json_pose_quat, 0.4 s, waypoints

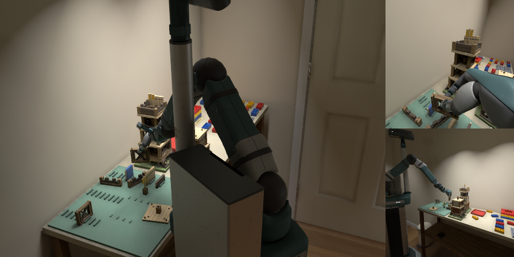R 27 669 175, -47 40 -79, 63 78 2, 1, tips 15 34 124, 16 56 126, 7 45 63. Base. Camera -525 -617 931, 47 76 -44, 84 -54 -3
{"arm": {"position": [0.027, 0.669, 0.175], "rotation": [0.304, -0.313, -0.892, -0.117], "gripper": 0.001, "thumb": [0.015, 0.034, 0.124], "index": [0.016, 0.056, 0.126], "middle": [0.007, 0.045, 0.063]}, "base": [0.000, 0.000, 0.000]}

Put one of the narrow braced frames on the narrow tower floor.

{"arm": {"position": [0.128, 0.668, 0.272], "rotation": [0.295, -0.379, -0.866, -0.140], "gripper": 0.000, "thumb": [0.017, 0.044, 0.121], "index": [0.017, 0.047, 0.123]}}
